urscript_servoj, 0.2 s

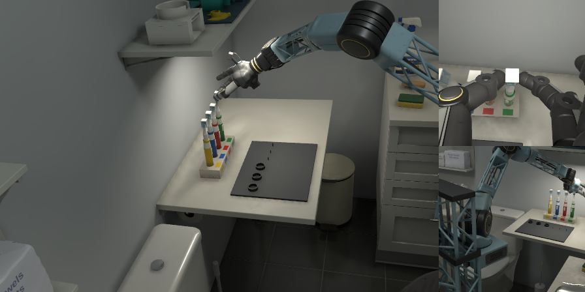R joints -32 49 -53 89 108 46 -4, 1006 63 1083, 76 29 -58, 37 -93 2, 15, tips 0 -20 175, 30 94 176, 0 18 178, -30 94 176. Torso joints 471. Base. Camera 35 1268 1800, 55 -65 -52, -81 -58 -12
servoj([-0.5564, 0.8615, -0.9322, 1.5486, 1.8780, 0.7949, -0.0754])
rq_move(231)
set_thumb([0.000, -0.020, 0.175])
set_index([0.030, 0.094, 0.176])
set_middle([0.000, 0.018, 0.178])
set_ring([-0.030, 0.094, 0.176])
set_torso([0.471])
set_base([0.000, 0.000, 0.0000])

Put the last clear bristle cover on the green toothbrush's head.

servoj([-0.5619, 0.9022, -0.9906, 1.4301, 1.6042, 0.8386, 0.2111])
rq_move(254)
set_thumb([0.000, -0.015, 0.174])
set_middle([0.000, 0.010, 0.175])
set_ring([-0.030, 0.095, 0.176])
